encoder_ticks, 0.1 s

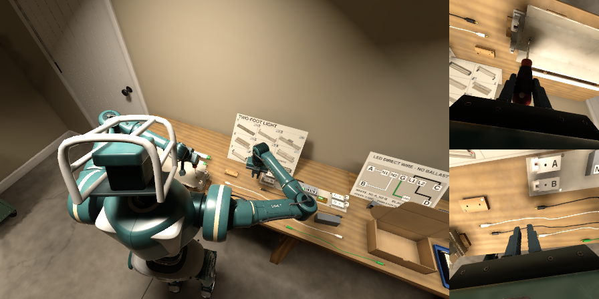R joints 46 70 -51 111 -103 93 45, 398 -358 133, -1 -1 -100, -16 -99 1, 14. L joints 104 14 -106 119 -114 74 -82, 403 -25 202, 46 -12 -88, 23 97 -1, 33. Torso joints 492. Base. Camera -226 -259 1050, 65 7 -76, 13 -99 1
2574,2846,1470,3310,871,3107,2556,14,3229,2203,839,3398,756,2885,1115,33,492,0,0,2048

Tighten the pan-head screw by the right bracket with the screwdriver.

2574,2847,1470,3311,871,3107,2557,14,3253,2211,864,3402,792,2898,1099,0,492,0,0,2048
